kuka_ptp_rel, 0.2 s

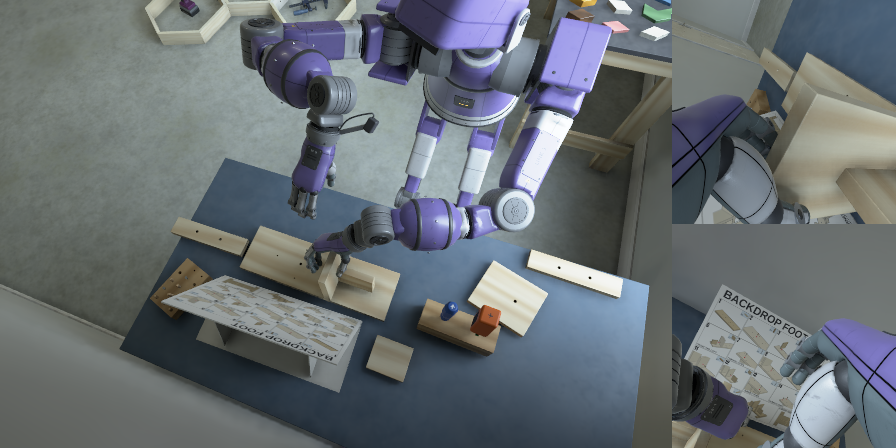R joints 138 59 -85 119 75 -89 66, 501 -209 389, 4 0 -100, 99 -13 4, 70, tips 15 4 124, 21 89 125, 4 89 125, -12 90 122. L joints 92 0 -70 72 56 -56 -41, 574 -185 155, 50 0 -87, 10 99 6, 44, tips 16 -17 125, 21 -76 126, 4 -76 126, -13 -77 122. Torso joints 423. Base. Camera 862 37 1194, -36 -22 -91, -37 93 -8

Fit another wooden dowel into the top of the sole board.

R: GRIP(69.9)
L: PTP_REL {A1 0.30, A2 0.41, A3 0.16, A4 1.49, A5 -0.19, A6 -0.91, A7 1.01}
L: GRIP(43.7)
